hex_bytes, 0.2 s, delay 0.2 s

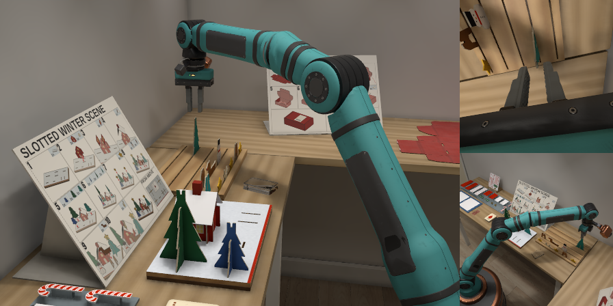R -108 387 1525, 0 100 0, -98 0 20, 22. Base. Camera 548, 0 33 94, 100 0 0

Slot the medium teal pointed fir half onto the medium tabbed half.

80E80193A800800800CDB800800800
